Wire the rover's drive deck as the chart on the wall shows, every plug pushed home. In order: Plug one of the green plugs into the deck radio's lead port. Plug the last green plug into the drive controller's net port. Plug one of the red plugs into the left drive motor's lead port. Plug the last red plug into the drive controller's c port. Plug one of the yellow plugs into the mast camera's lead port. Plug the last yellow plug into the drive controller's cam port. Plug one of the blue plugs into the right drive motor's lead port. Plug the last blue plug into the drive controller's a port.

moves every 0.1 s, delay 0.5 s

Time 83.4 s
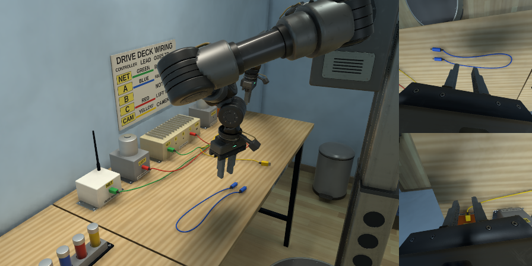C525 R566653660492600503465500406030e618544657 L522645473494599508423500436030e495552420

R500500500
hold
R500500499500499500500 B500500498
B504500489
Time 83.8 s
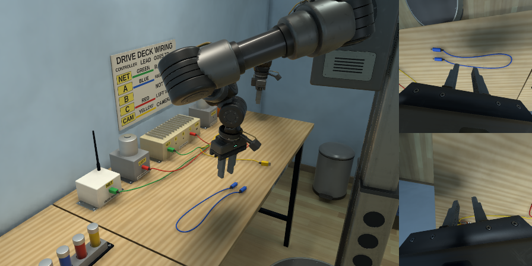C525 R577650654495600501491500400030e627541658 L522645473493599508423500436030e495551420

R500500500 B510500471
R501501502 B516499454
B519499445
R501502503 B519499447
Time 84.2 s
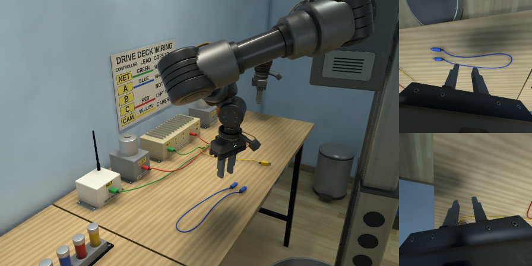C525 R577650654495600500492500400030e628541658 L522645473494599508423500436030e495551420

B515499459
R501498498 B509500476
R499497496
hold
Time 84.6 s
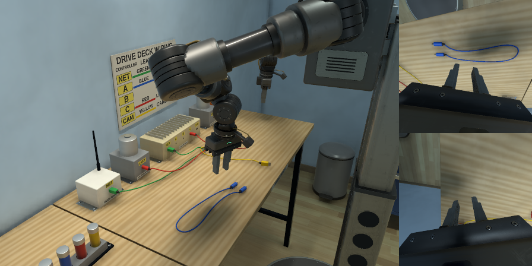C525 R588649659495600501483500401030e641541659 L516645485494599509417500444030e482552438

hold
L500500500
hold
hold
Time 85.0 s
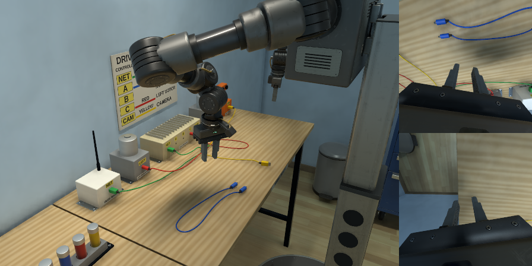C525 R600650665495600501473500404030e651541659 L510645499495600509412500452030e474551451

hold
R500499499
hold
hold
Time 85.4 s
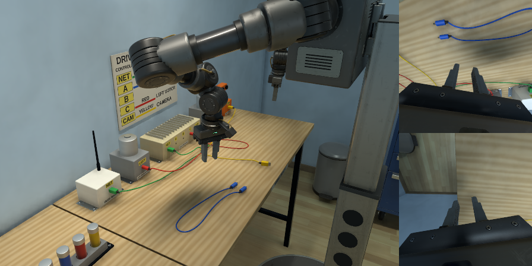C525 R600649664495600502473500404030e650541659 L510645498495599509412500452030e474551451

R498497486497505504506 L509501506499509500500
R495493469494511509500 L519503512498520500500
R493489450490517514500 L530504519497531500500
R491487440487520518500 L536505522496538501500
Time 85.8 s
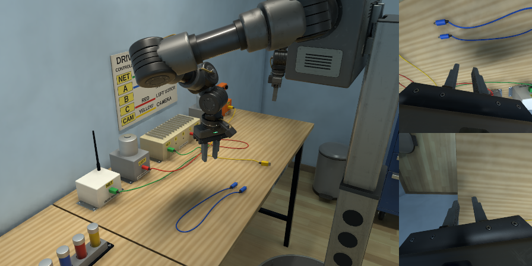C525 R600650664495600501473500404030e650541659 L510645498495599509412500452030e474551451

R490485433486522520500 L540505525496542501500
R488483431485523521500 L541506527496544500500e518510566
R488482430485524521500 L541506528496544500500e522503570
R488481431485524521500 L540506527496544501500e528497574
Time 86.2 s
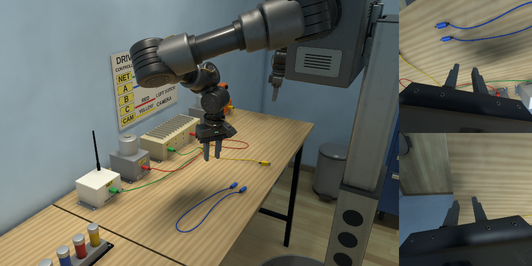C525 R598648656487599497464493407036e657540657 L515646501497600508405500469030e474554460

R489481434485523520500 L540506527497544502500e534499570
R490482441486521519500 L541505526497544503500
R493486455490517515500 L540505526498544503500
R495491468493513511500 L540506527498545504500
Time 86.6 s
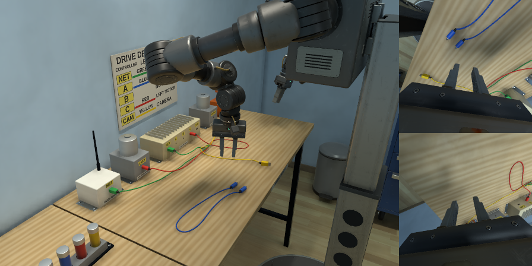C525 R594642630459590487444464425036e670539653 L531648511500600504404499527030e481558487

R498496484496507506500 L539506527499544504500
Re496507499 L540507528499543504500
R500499499 L536512526499539504500
L530518522499533503500
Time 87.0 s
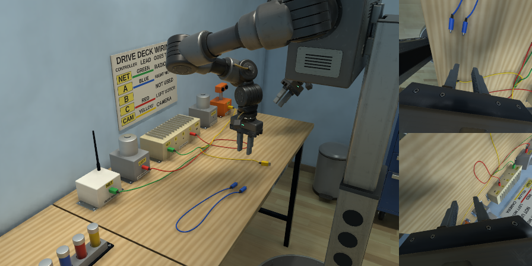C525 R590635605434574487438437454036e672548651 L547650522497600500437499578030e496559513

L519523513500521501500
L506522504500509501500
L500515499
R499500499 L499506499
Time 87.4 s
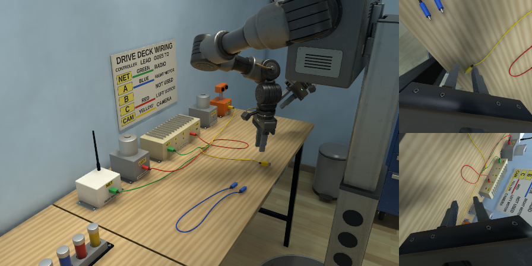C525 R589633599428569490439430462036e671552650 L563653534492600501494499600030e515561529

hold
hold
hold
hold
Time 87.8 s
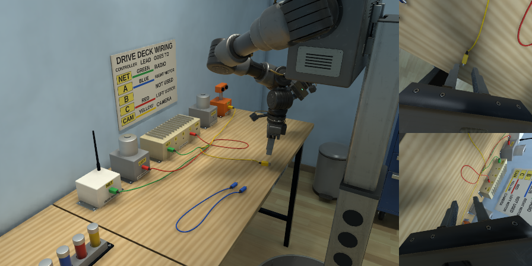C525 R589633599428568490439430462036e671552650 L569662538490599502520500598030e522567531

L499500500
hold
L499500500
hold
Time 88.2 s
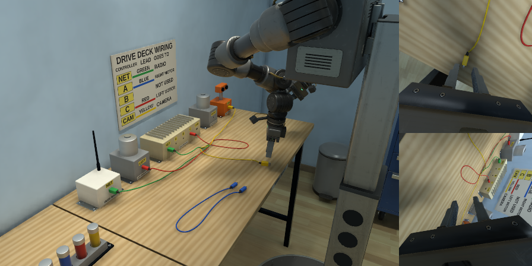C525 R589633599428568490439430462036e671553650 L569663538490599502520500598030e522567531

hold
hold
L501508499500501499500e498515490
L502517498500502499500e499525484
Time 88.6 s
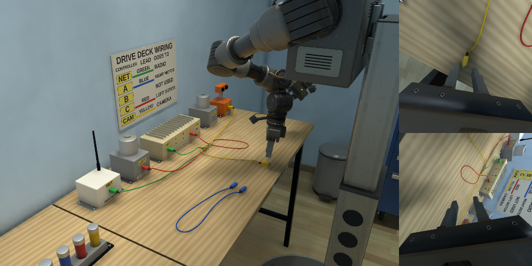C525 R589633599428568490439430462036e671553650 L569663538490599502520500598030e522567531

L502522497500502500500e501525484
L502520498501502500500e503521486
L501517499e501519487
L500514499e501516489
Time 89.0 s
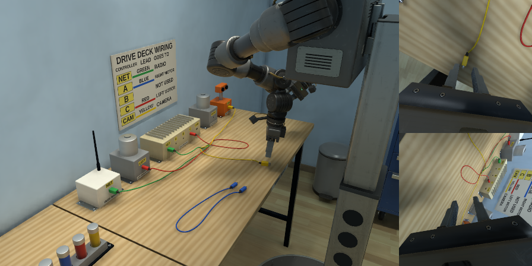C525 R589633599428568490439430462036e671553650 L569663538490599502520500598030e522567531

L499509500500500500500e501509493
hold
L500500500
hold
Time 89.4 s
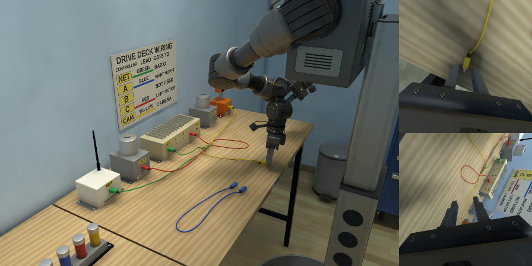C525 R589633599428568490439430462036e671553650 L570672538490600503523500597030e522578523

hold
L500500500500500500470
hold
hold
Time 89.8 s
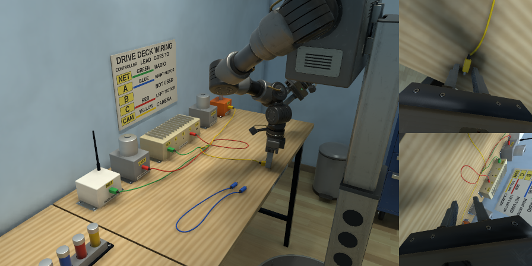C525 R589633599428568490439430462036e671553650 L570674537491600503523500597030e522580521

hold
hold
hold
hold
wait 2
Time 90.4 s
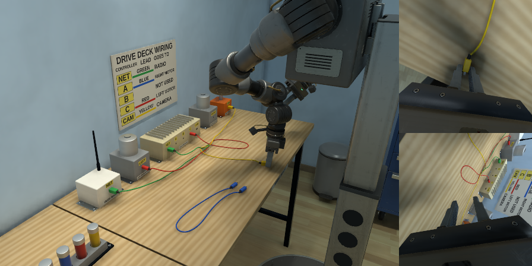C525 R589633599428568490439430462036e671553650 L570674538491600503523500597013e522580521

hold
L500492500
L500479500
L497469503498494499500
L492468507494483498500e492471516
L488474511490473497500e491464519
L486483515488467496500e490470513
L485490516487464495500e490482504
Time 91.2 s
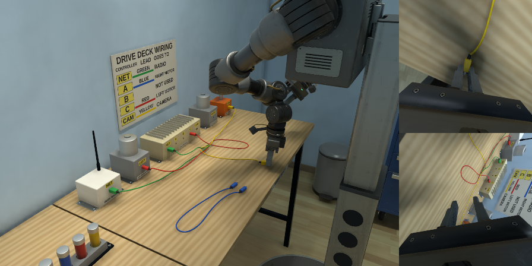C525 R589633599428568490439430462036e671553650 L570672538491600503523500597012e522580522

L484493516487463495500e490485502
L485494517487463495500e491489499
L485493517488464495500e492494498
L487493518489464494500e491493497
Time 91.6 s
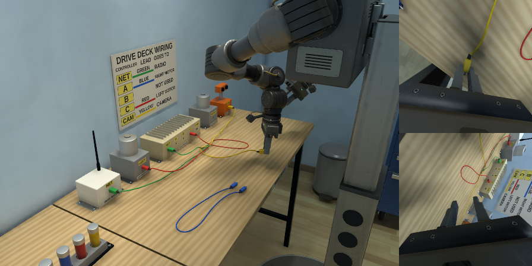C525 R589633599428568490439430462036e671553650 L566660542496599489490510599012e518567528

L487493519491464493500e488496494
R494501495 L486493521493464491500e484502487
R482504487 L486493521495464488500e479508479
R468507477 L486493522498464487500
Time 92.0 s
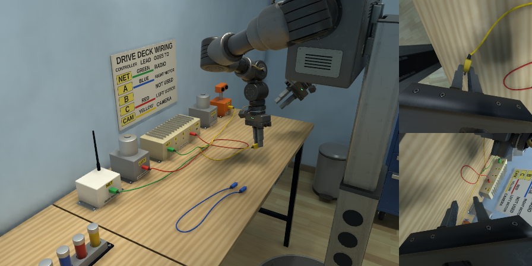C525 R589633599428568490439430462036e671553650 L560657548513596473445529578012e515563528

R456509468 L486493523499463487500
R449511463 L486493524500464487500
R446512460e440552483 L486492524500464486500
R447512462e439545480 L486492524500465486500
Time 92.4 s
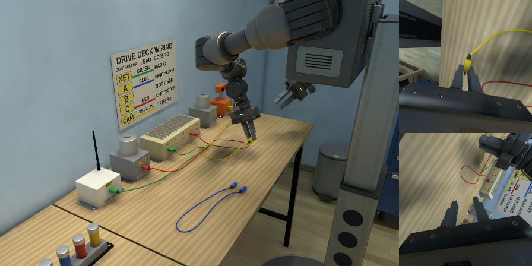C525 R586634597428568490439430462036e668556650 L555654557538589476419545539012e509563524

R452511466e444535480 L485493523500467488500
R460512473e454524482 L487494519500472490500
R469514483 L490495515500478492500
R477515492 L495497509500487495500
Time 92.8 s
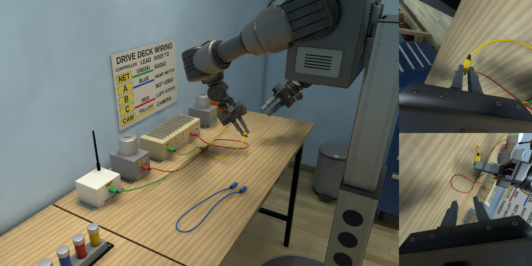C525 R570638585428568490439430462036e655571647 L550652565558581497419558501012e502567514

R481516496 L498499504500494498500
R486512498
R494506499
R499501500
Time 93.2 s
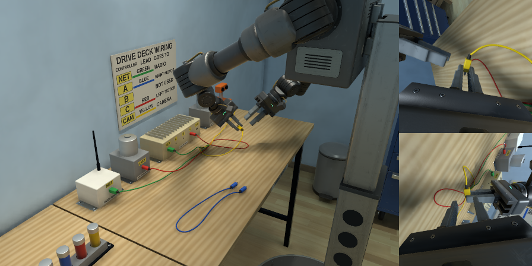C525 R550644571428569490439430462036e629587638 L543648574566570526438571467012e497576499

hold
hold
hold
hold
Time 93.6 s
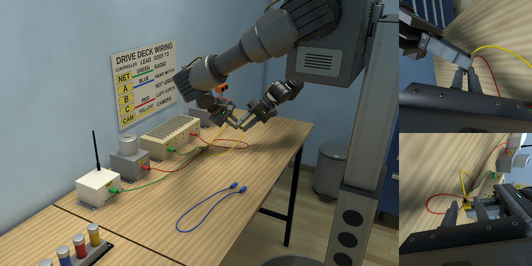C525 R544648570428568490439430462036e623588636 L543648575566569529441572463012e497577497

R500500500500500500464
hold
hold
hold
hold
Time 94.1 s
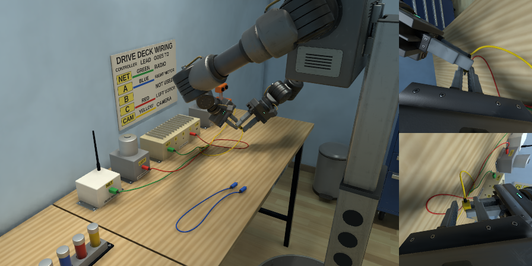C525 R544648570428568490439430462036e623588637 L543648575566569529441572463012e497577497

hold
hold
hold
L500499500500500500518
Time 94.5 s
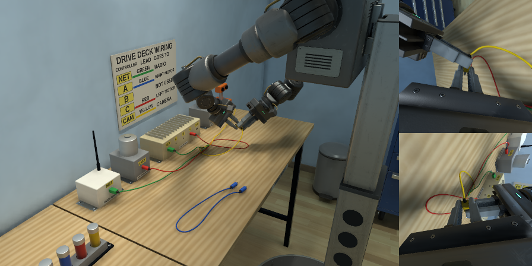C525 R544648570428568490439430462016e623588637 L543648575566569529441572463012e497578497

hold
hold
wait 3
L496495498
L488487494
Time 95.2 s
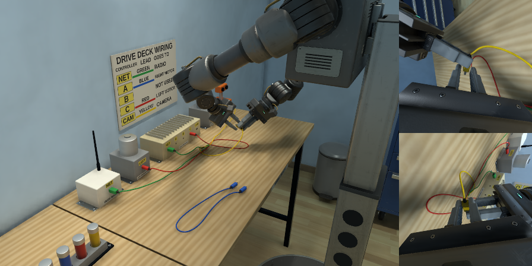C525 R544649570428569490439430462016e623588637 L543648575566569529441572464030e497577497

R495502502503498498500 L478481484499500502500
R487506507507494493500 L472481470498500506500
R480510513511490489500e452468514 L472487458497500510500
R476513517514488486500e440462511 L478496453496499513500
R474515522516487484500e436464502 L482502452496499514500
R470517526519485481500e432469489 L483505448495500516500
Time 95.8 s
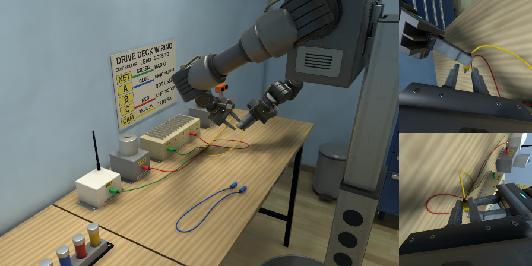C525 R544649570428569490439430462016e622588637 L540645574566570529441572463030e493575494

R467518531522483478500e431475477 L482505442494500518500
R464517533522484477500e434481467 L480505439494500518500
R464516532521485478500e440485461 L479505437494499518500
R465513527516488484500e453489464 L478505436494499519500
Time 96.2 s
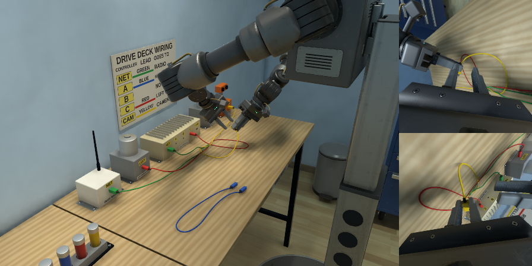C525 R537652574437577492437443446016e608579640 L531641560556578527433562460030e486572482

R468510523510493490500e468492472 L479504437494500520500e491483467
R474508518504497496500e481497481 L481503441494500518500e491480474
R478505515 L482502446494499517500e491478480
R487503509 L486502458496499513500e496486485
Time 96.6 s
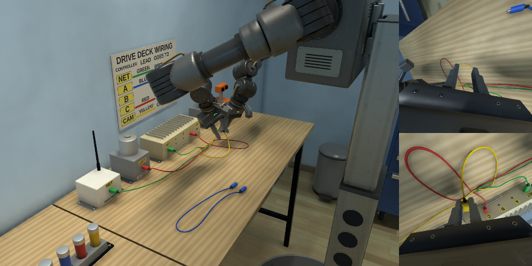C525 R524659586460592504442478422016e583569633 L523643537536591521420541456030e481568466

R494501504 L489501469497500510500e497489491
L494501482498500505500e498493496
L497500493499500502500e499496500
hold
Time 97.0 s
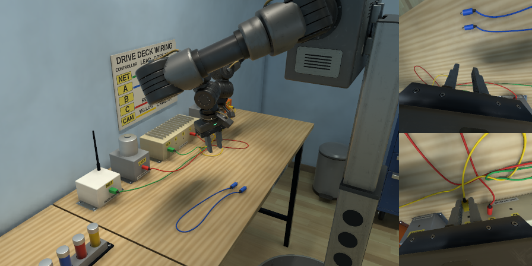C525 R511664595475596515449500414016e568565621 L515644512510599514413516453030e477562452

hold
hold
hold
hold
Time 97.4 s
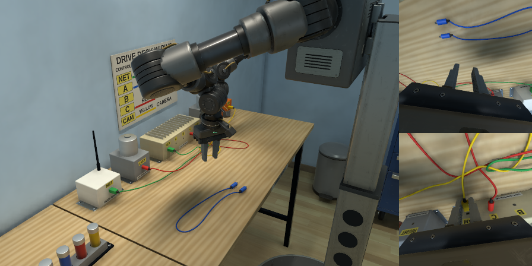C525 R507665598474595515450500414016e567565620 L510645498496599510412501452030e476557447

R499500501
R497500502
R495499502 L501500500
R495499502
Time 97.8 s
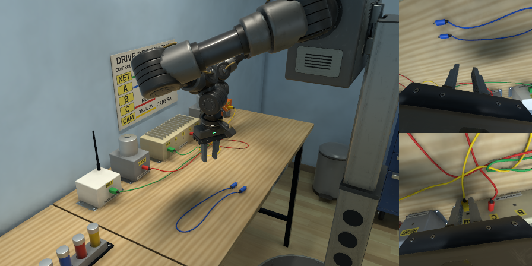C525 R507665598474595515450500414016e567565620 L510645498495599509412500452030e476557447

R495499503
R495500503
R494499503501500500500
R494499504
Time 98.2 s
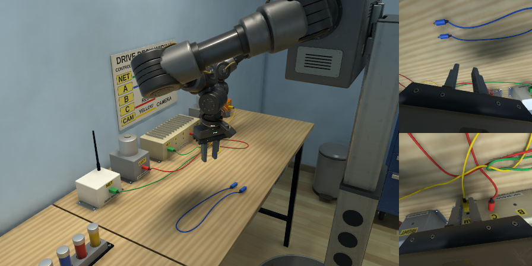C525 R506665598474596515450500414016e567565619 L510645498495599509412500452030e476557447

R492499504
R491499505
R490500506
R490500506
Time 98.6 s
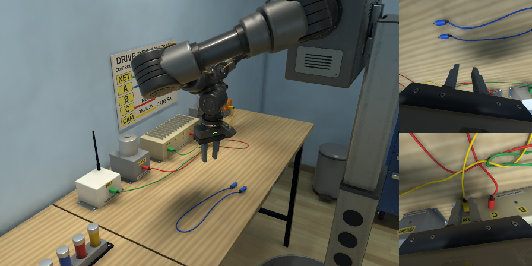C525 R505665599475596515450500414016e566565619 L510645498495599509412501452030e476557447

R499501501500500500500
R499500501500500501500
hold
hold
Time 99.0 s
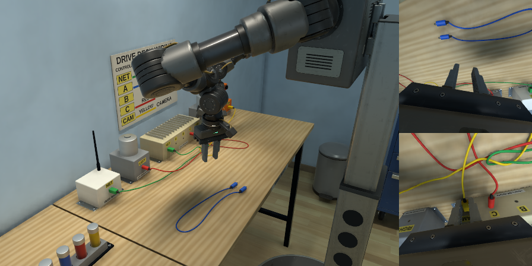C525 R503665600476596515450501413016e565565617 L511645498495599509412500452030e476557447

hold
hold
R500500500501500501500
R501500499
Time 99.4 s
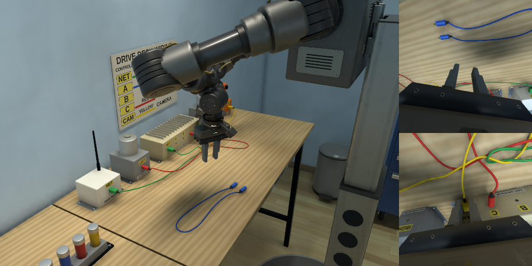C525 R503665600476596515450501413016e565565617 L510645498495599509412500452030e476557447

hold
hold
hold
R502499499500500500520 L508502499499508500500
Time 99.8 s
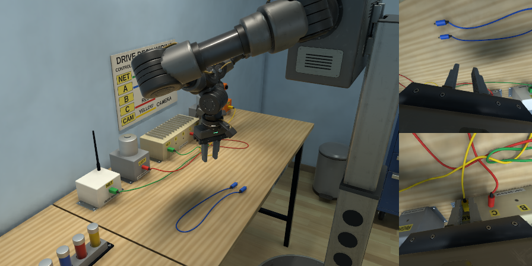C525 R503665600476596514450500413016e565565617 L510645498495599509412500452030e476557447

L517504499497518500500e499501518
L528507499495528499500e499502532
R501498500 L533508499494535499500e501503542
R505489498 L537510499493539500500e503506552
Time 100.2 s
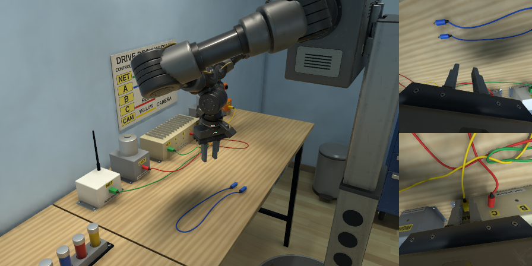C525 R503665600475596515450501413016e565565618 L510645498496599509412501452030e476557447

R511479495498500498500 L537510499493540501500e509509559
R526477485494500492500 L538510498493541501500e517508569
R541479478490501487500 L537511498493540502500e523511570
R550480476485501493500 L533516498494537502500e528515562
